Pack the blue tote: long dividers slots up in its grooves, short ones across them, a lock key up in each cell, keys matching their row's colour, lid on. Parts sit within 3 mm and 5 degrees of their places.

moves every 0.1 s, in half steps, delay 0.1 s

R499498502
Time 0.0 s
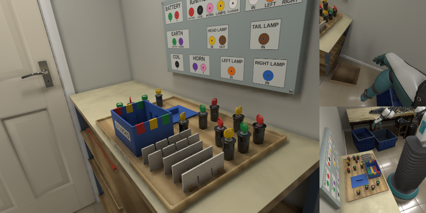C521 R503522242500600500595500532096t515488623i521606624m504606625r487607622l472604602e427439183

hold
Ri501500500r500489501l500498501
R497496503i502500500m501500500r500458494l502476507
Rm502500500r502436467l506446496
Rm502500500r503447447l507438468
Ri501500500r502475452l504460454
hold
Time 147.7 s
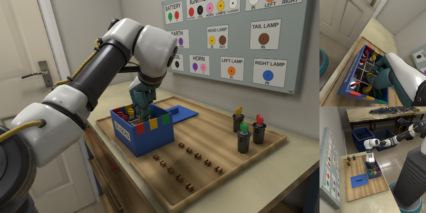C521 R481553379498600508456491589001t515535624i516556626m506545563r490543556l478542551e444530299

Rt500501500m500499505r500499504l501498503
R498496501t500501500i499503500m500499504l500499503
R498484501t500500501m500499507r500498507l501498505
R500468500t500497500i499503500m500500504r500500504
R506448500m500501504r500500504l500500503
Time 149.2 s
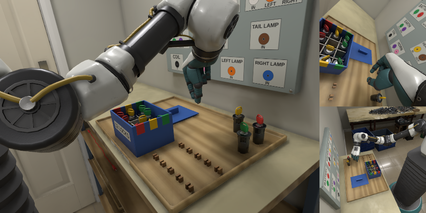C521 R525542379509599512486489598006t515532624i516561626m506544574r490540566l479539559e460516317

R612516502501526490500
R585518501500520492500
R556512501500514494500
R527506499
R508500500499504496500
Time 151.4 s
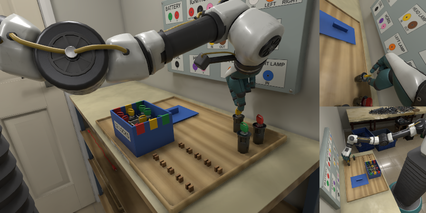C521 R548553379517598511503489599003t515534624i516560626m506544574r490540566l479539559e465506330

R496502501t500504500i500495500
Rt500504500i500495500
Rt500499500i500494499
Rt500504499i501494498m500500499
R494496498t501510496i502490495m500500497r500500497l500500498
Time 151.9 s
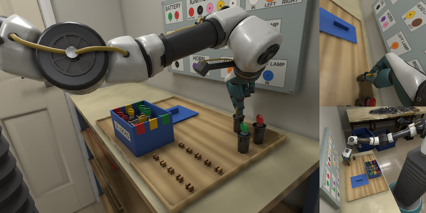C521 R548554379517598511502489599000t515536625i516554626m506544574r490540566l479539559e465506330

R494492498t501516494i502488494l501500497
R494484498m500500497r500500497
R494468500t501513495i502487495m500500497r500500497l501501497
R481436501502498501500t501512496m500500497
R464406502502496501500m500500497r500500497l500500498
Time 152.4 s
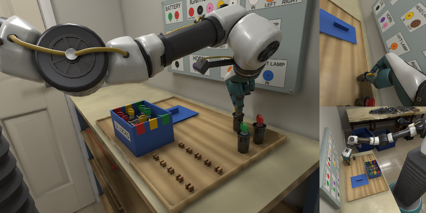C521 R547551379517598511503489599000t515538623i516554625m506544570r490540562l479539556e464507328

R439396504500494500500m500500497r500501497l500500498
R417410508500492500500
R402426510500490500500t501513496m500500497r500501497l500501498
R380444512500488500500
R361460513499488502500
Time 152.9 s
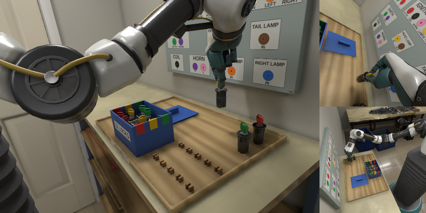C521 R531531381517598512497488599000t515538624i516554625m507544566r490541558l478540553e460515315

R348482516499486502500m500501498r500501499l500501499
R346490515501484502500
R346498515501484502500
R350498516499486502500m500500499r500501499l500501499
R365502514499488502500
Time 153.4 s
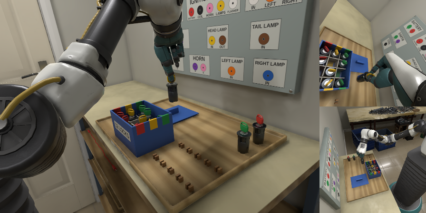C521 R496527384516598514485489598000t515538624i516554625m507545564r490542557l478541552e451524301

R386504514499488502500
R425510508
R457514507
R482510503
R493504502501498502500
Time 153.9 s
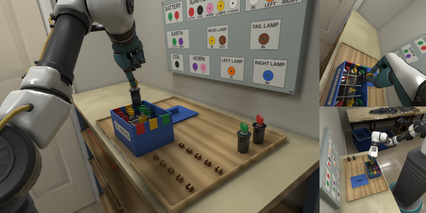C521 R476530386514598514479489597000t515538624i516554625m507545563r490543556l478542551e444531301

hold
hold
hold
hold
hold
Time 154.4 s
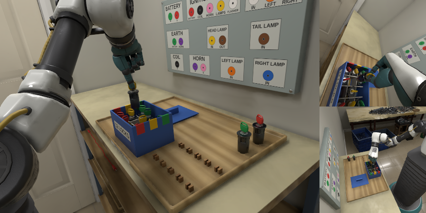C521 R475530386513598515479488597000t515538624i516554625m507545563r490543556l478542551e444531300

R499498504
hold
hold
hold
R498510501496500499500
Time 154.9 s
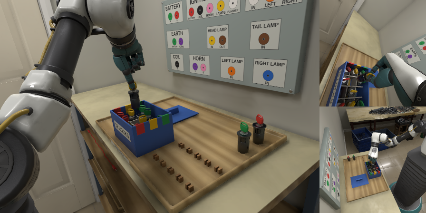C521 R476531387513598515479488597000t515538624i516554625m507545563r490543556l478542551e444531301

R497526503494500498500
R497548503
R498562501
R498570499
R498568499
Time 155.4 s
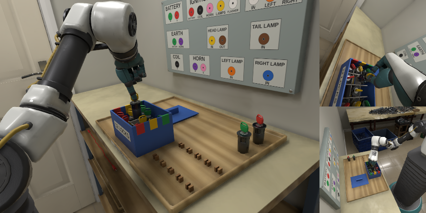C521 R476542387514598512479491597000t515538624i516554625m507545563r490543556l478542551e437537303

R498556501
R498542501
R498524501
R498512501
R498502501
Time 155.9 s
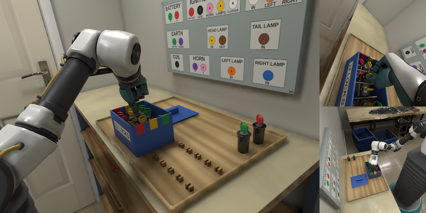C521 R476552387514598512479491597000t515538624i516554625m507545563r490543556l478542551e431540303

hold
R498498501
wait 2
R498498499
R498502499500502500500
hold
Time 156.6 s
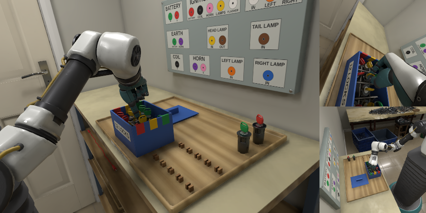C521 R476553386514598512479491597000t515538624i516554625m507545563r490543556l478542551e431540303

R498502501t501510496i502490496
Rt500503499i500497499
Rt500499500i500501500
Rt500497500i500503500
hold
R499498502
R499496502
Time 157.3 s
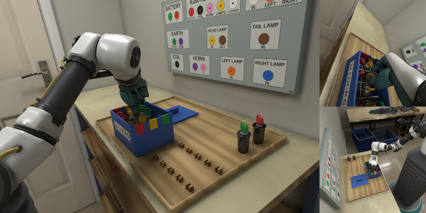C521 R476554386514598512480491597000t515535624i516556625m507545563r490543556l478542551e430541303

R498484501i499502500m500498503r500500503l501498503
R498470501t500497500i499505500m500499503r500499504l500499503
R502450499500502500500m500499507r500498507l501498506
R512440495499508502500r500499504l500499503
R533448484499520504500r499500504l500500502
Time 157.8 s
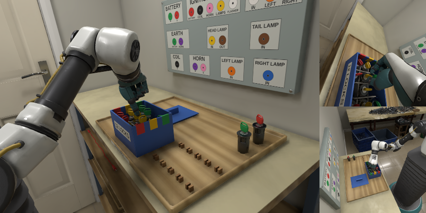C521 R476548386514598512480491598004t515533624i516561625m507544568r490541561l478540555e435538302

R559468473499534504500m500500502r500500502l500500502
R588486458500548506500m500500502r500500502
R606494449500560506500r500500502
R618496444502568507500m500500502r500500502l500500501
R619496444502570507500m499500502r500499501l501500501
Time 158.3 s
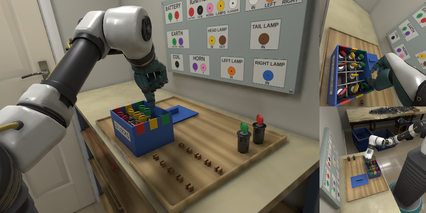C521 R495542377512599507516491598005t515532624i515562625m507543572r490541565l478540558e444527290

R619496444504568507500r500499501
R622496443505568505500m500500502
R620498442505568505500l500499501
R620502442505570505500
R611510446505566504500
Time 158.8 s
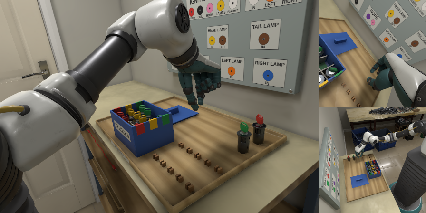C521 R524542363509600505567491574005t515532624i516562625m507543574r490540566l479539559e450522291

R596520454503556503500
R570520466502542501500
R545514479502528501500
R519504491501514498500
hold
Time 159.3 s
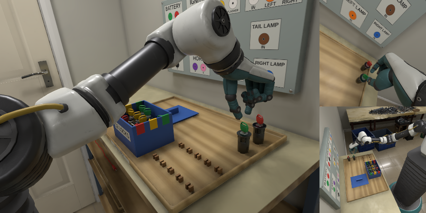C521 R543546354508600505589491544005t515532624i516562625m507543575r490540566l479539560e452523299

hold
hold
hold
hold
R495508505
R493520509
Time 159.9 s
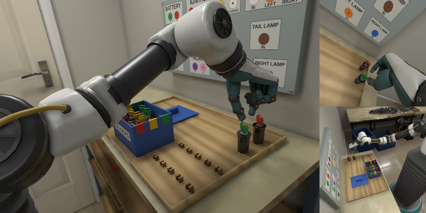C521 R543546354508600505590490543005t515532624i516562625m507543575r490540566l479539560e452523300

R493532509
R496532507t500503500i500496500
R497526503
R498516501i500496500
R496506501t500503500i501495500
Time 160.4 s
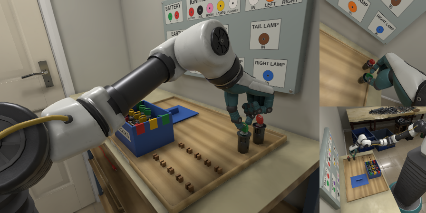C521 R542554356508600505590490543001t515534624i516558625m507543575r490540566l479539560e449526302

hold
Rt500503500i501495500
Rt500503501i500495500
R498494499t500501500i500497499
R498492499t501507498i501492497m500500498r500500498l500501498
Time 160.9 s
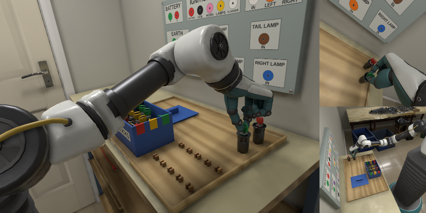C521 R542554356509600505590490543000t515536625i516554626m507543575r490540566l479539560e449526302

R498484499t501512495i502488494m500500497r500500497l501500497
R496472501t502514494i503488494l501501497
R488444505500494500500t502515495i503486495m500500497r500500497l501501497
R476418512500486500500m500500497r500500497
R451398526500472500500t502513496i501486495m500500497l500500498
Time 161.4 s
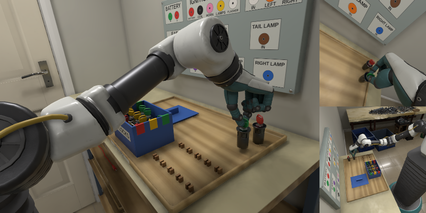C521 R541548356508600505589491545000t515538624i519553625m507543571r490540562l479540556e451524300

R425398539500460500500m500500497r500500497l500500498
R401414551500446500500
R386436558500436500500m500500497r500501497l500501498
R379462562499432502500
R378482564499432502500t503514495m500500497r500501498l500501498
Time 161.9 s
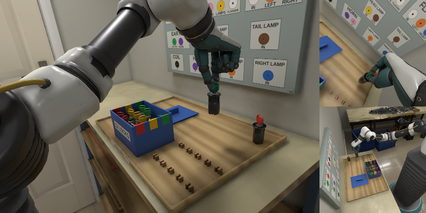C521 R521529366507600507564490576000t514538624i518553626m507543567r490540559l479541553e454518291

R378494564501432502500
R383500563501432502500
R395502556501440502500t504514495m500501498r499501499l500501499
R416506547499452502500
R443510532499468502500
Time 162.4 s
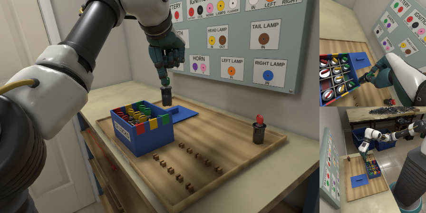C521 R495528380502600509518490598000t515538624i518553626m507544563r490541557l478542551e451523298

R466512519500482500500r500502499
R485508508502492501500
R493502502
R498498499
hold
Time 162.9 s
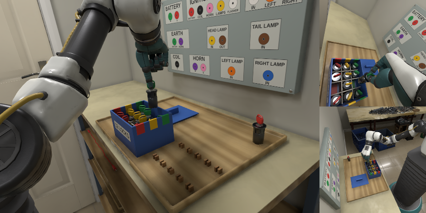C521 R489530384500600510506490599000t515538624i518553626m507544563r490543556l478542551e450526300

hold
R498512501502502499500
R495528503505502497500
R496550501
R498560501t505514495m500501500
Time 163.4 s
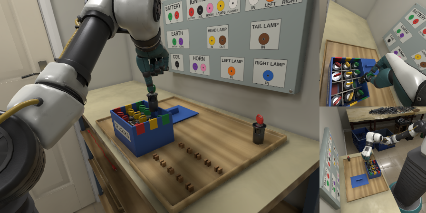C521 R489536384501599512507488599000t515538624i518553626m507544563r490543556l478542551e447528298

R498570501
R498568501
R498554501
R498540499
R498524501
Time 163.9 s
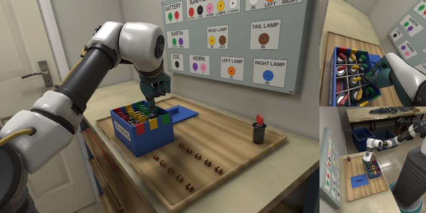C521 R489550384501599512507488599000t516538624i518553626m507545563r490543556l478542551e440533298

R498514499
hold
hold
R498496501
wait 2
R498498501501498498500
R498500501
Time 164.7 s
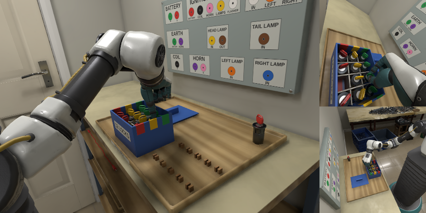C521 R489553384501599512507488599000t516538624i518553626m507545563r490543556l478542551e439534298

hold
R498500501t503511496i501490496
Rt501504499i500497499
Rt500499500i500501500
Rt500496500i500503500
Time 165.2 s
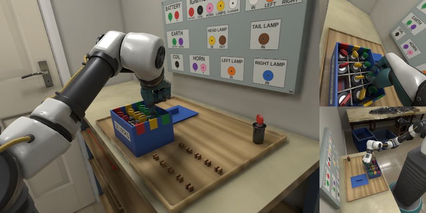C521 R489553384502599513506487599000t516537624i517554626m507545563r490543556l478542551e439535298

Rt500496500i500503500
hold
Rt501500500i500503500m500500501
Rt500501500i499503500m500499505r500499502l500499501
R498494501t499501500m500499506r500498506l500498503
R498484501m500500506r500498504l501498506
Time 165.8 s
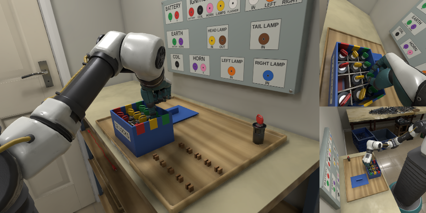C521 R489553384502599512506488599002t516534624i517559626m507545566r490543557l478542551e439535298

R500466500t499497500i498503499m500500503r500498506l501499504
R507448498500504500500i498504499m500499505r500499505
R521438493500512500500i499502500l501499503
R549452482501528504500t500499500
R578472472500544506500m499500502r500500502
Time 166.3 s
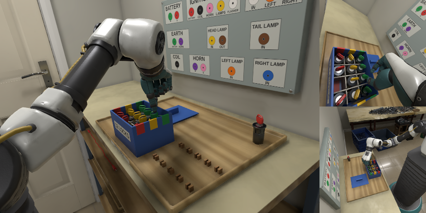C521 R492544383502599512511487599006t515532624i515562625m507543573r490540565l479539557e444530296

R609490460499560510500r500500501l500500502
R626494456501568511500
R638496451503574511500
R638496451504576509500
R637498449504578509500
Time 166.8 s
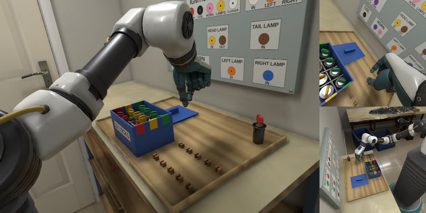C521 R520542373499599513559490580006t515532624i516562626m506544574r490540566l479539560e451524298

R632500452506576508500
R627510453507572506500
R616518458507564504500
R586520468503548503500
R553514480502532501500
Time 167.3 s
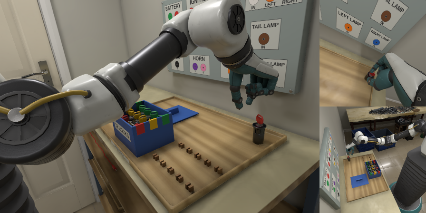C521 R550545362501598519594493534006t515532624i516562626m506544574r490540566l479539560e457520313

R521506491500516500500
R505500497
hold
hold
R495508509501500498500
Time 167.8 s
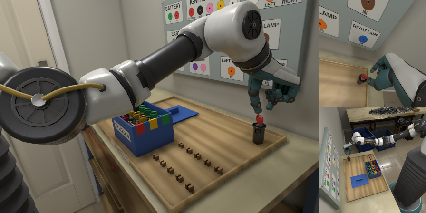C521 R555546360502598519597493524006t515532624i516562626m506544574r490540566l479539560e458519315

R495518517
R493530519
R494532515t500504500i501494500
R496526505
R498516501t500504500i501494500
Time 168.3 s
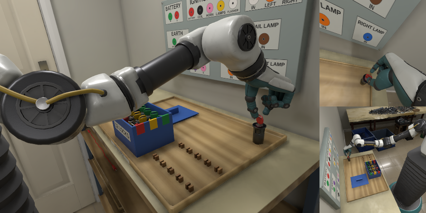C521 R555553363503598519597492524003t515533624i516559626m506544574r490540566l479539560e456521318

R498504499501502498500t500504500i500494500
Rt500504500i500494499
Rt500504500
Rt500504499i501494498m500500499
R496494499t501510496i502489496m501500497r500500497l500500498
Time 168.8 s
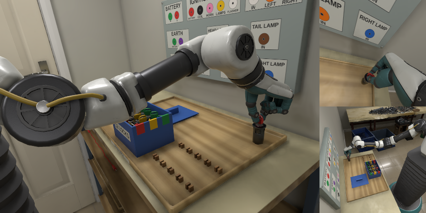C521 R555554363504598519597492523000t515537625i516554626m506544575r490540566l479539560e456521319

R496490499t502514494i503485494l501500497
R496482499m500500497r500500497
R494468500500498500500t501514495i502485494m500500497r500500497l501501497
R485438502500492500500m500500497r500500497
R470408504500482500500t502514495m500500497l500500498
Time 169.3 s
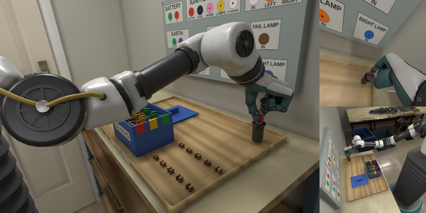C521 R555551363503598519597492524000t514538624i516553626m506544570r490540562l479540556e456521317

R442392507500464500500m500500497r500500497l500500498
R414394509500448500500
R393418512500434500500m500500497r500501497l500501498
R380442514500424500500
R373472516499420502500m500500497l500501498
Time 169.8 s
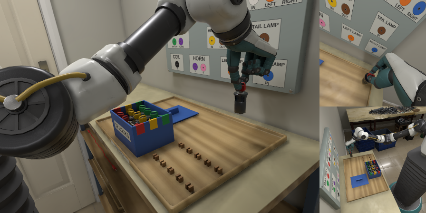C521 R538530365497598519582491557000t514538624i516553626m506544566r490540558l479540553e458516299

R372486518499420502500m500501498r500501498
R372496518499420502500
R374498519499422502500
R372498518499420502500t504514495m500501499r499502499l500501499
R374496519501420502500
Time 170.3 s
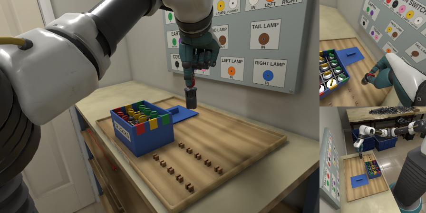C521 R508528369487598512531492595000t514538624i516553626m506545563r490542556l478541551e457509285

R374496519501420502500
R376498519501422502500
R387500518499430502500
R406504515499442502500
R437508511499460502500
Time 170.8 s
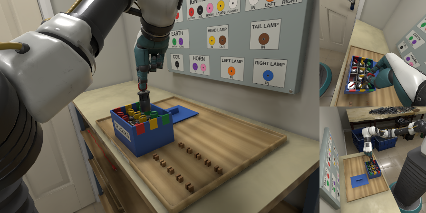C521 R480528373482598502471493595000t515538624i516553626m506546563r490543556l478542551e456515292

R463512506499478502500
R483510501499490502500
hold
hold
hold
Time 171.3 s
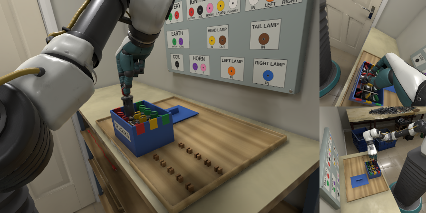C521 R473531373480598499457492590000t515538624i516553626m506546563r490543556l478542551e454518295

hold
R495510503502500501500
R495528503504502501500
R495550503
R498562501
R498570501
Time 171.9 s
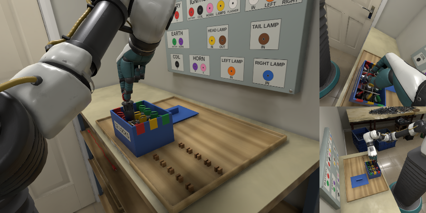C521 R473537374480598501458491590000t515538624i516553626m506546563r490543556l478542551e451522294

R498566499
R498554501
R498540501
R498526501
R498514499
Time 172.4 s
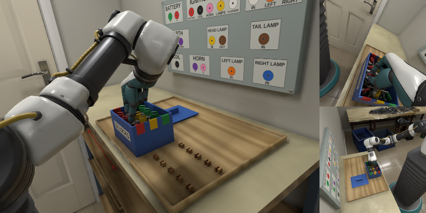C521 R473551374480598501458490590000t515538624i516553626m506546563r490543556l478542551e446528295

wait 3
R498496501
hold
R498498501
R498500499501498498500
hold
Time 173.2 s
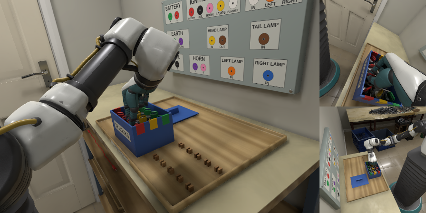C521 R473553374480598501458491590000t515538624i516553626m506546563r490543556l478542551e445528295

hold
R498498501t502507498i501493498
Rt499500500i500499500
R498498501t500498500i500502500
Rt500496500i500503500
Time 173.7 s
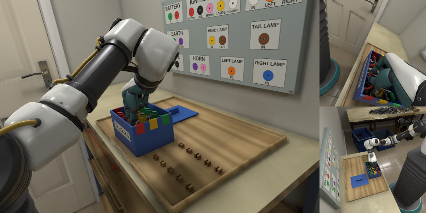C521 R473553374480598501457491590000t515536624i516554626m506546563r490543556l478542551e445529295

hold
hold
Rt501500500i499504500m500500502r500499501l500499501
Rt500502500m500498506r500499502l501497503
R498492501t500501500m500499504r500498506l500499504
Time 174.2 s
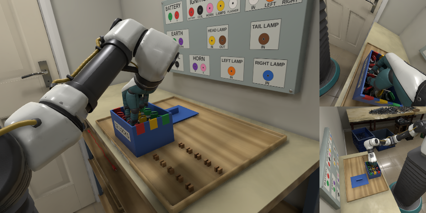C521 R473553374480598501457491590003t515533624i516557626m506546564r490543556l478542551e445529295

R498480501m500499507r500499504l501498504
R499464502l501499505
R505450504m500499505r500500502l501499504
R510448507m500500502
R514456508m500500502r500500502l500500502
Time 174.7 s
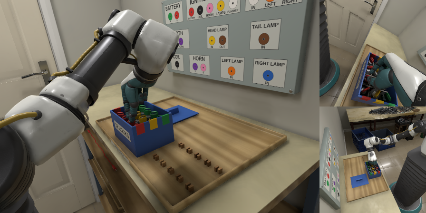C521 R474547374481598501457491590002t515534624i516559626m506544572r490541562l479539558e448525296

R510470507r500500502
R505482505r500500502
R499492502m500500501r500500502
hold
hold
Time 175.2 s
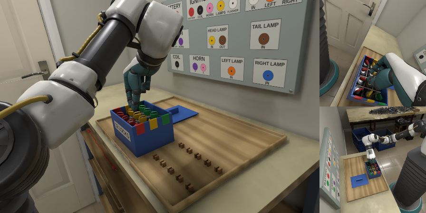C521 R476542375480598501457491590002t515534624i516559626m507544574r490541565l478539559e450524298

Rr500499501
hold
Rt500495501i500507501m499500504
Rt500481503i499522502m499504521
Rt500465502i504533501m498526543
Rt500461498i504535498m499551545
Rt500470496i508527496m499551529
Ri506515497m502540509
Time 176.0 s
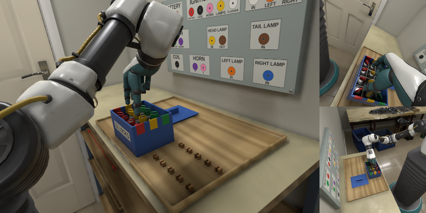C521 R476542375480598501457491590072t515499626i519595627m504577622r490540566l478539559e450524298

Rm502520500
Rm502510500
hold
R499498502t500510501i500495501m500493500
R504498509t500516501i500488501m500488500
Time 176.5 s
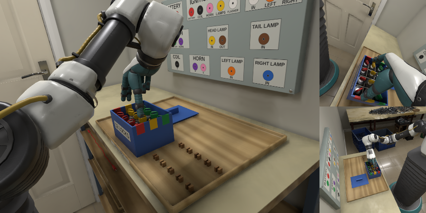C521 R476542375480598501457491590096t515488623i524606624m506607625r490540566l478539559e450524298

R511498522501498498500t500515501i500487501m500488500
R523496544502496494500t500512500i500489500m500488500
R536496566502496492500t500513500i500489500m500488500
R547496584503494490500t500514500i500489500m500488500
R553498594501494488500t500513500i500489500m500488500
